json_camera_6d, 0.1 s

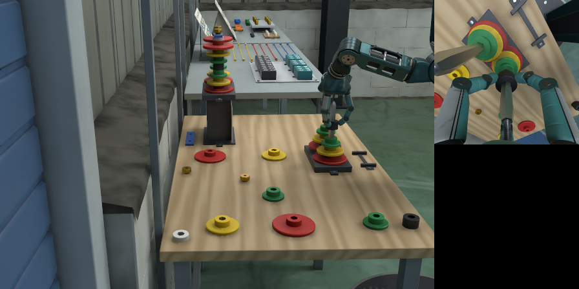R 368 -77 1626, 2 94 34, 34 31 -89, 35, tips 0 -26 152, 22 13 152, -23 13 152. Base. Camera 650, -1 -94 -35
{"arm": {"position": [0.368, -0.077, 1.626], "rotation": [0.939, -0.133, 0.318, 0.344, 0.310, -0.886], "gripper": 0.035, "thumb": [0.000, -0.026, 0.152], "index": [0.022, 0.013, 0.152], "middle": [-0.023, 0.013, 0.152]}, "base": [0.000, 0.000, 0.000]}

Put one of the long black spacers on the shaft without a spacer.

{"arm": {"position": [0.369, -0.077, 1.626], "rotation": [0.939, -0.132, 0.319, 0.344, 0.311, -0.886], "gripper": 0.037, "thumb": [0.000, -0.028, 0.152], "index": [0.022, 0.013, 0.152], "middle": [-0.023, 0.013, 0.152]}, "base": [0.000, 0.000, 0.000]}
